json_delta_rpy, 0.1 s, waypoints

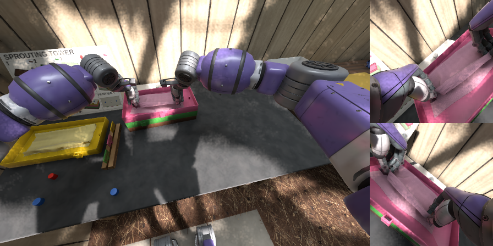R 608 -70 94, -7 0 -100, 99 14 -7, 0, tips 15 42 124, 21 56 126, 4 45 124, -13 47 122. L 632 117 98, -7 0 -100, -98 18 7, 0, tips 18 -44 125, 20 -60 125, 4 -49 127, -13 -49 121. Base. Camera 169 -16 480, 61 -13 -78, -21 -98 0

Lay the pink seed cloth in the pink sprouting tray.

{"right": {"position": {"x": 0.1, "y": -0.1, "z": 2.3}, "rotation": {"roll": -0.6, "pitch": -0.4, "yaw": -0.5}, "thumb": {"thumb_x": 1.6, "thumb_y": 11.1, "thumb_z": -4.3}, "index": {"index_x": -0.7, "index_y": -7.1, "index_z": -2.3}, "middle": {"middle_x": 0.2, "middle_y": -1.8, "middle_z": -1.0}, "ring": {"ring_x": 0.0, "ring_y": 0.4, "ring_z": 0.0}}, "left": {"position": {"x": -1.1, "y": 1.1, "z": 6.4}, "rotation": {"roll": -0.1, "pitch": -0.3, "yaw": 0.0}, "thumb": {"thumb_x": -1.6, "thumb_y": -11.4, "thumb_z": -4.2}, "index": {"index_x": -0.1, "index_y": 4.0, "index_z": -1.2}, "middle": {"middle_x": 0.6, "middle_y": 6.2, "middle_z": -3.1}, "ring": {"ring_x": 0.0, "ring_y": 0.1, "ring_z": 0.0}}, "base": {"forward": 0.5, "left": 0.5, "turn_left": 0.0}}
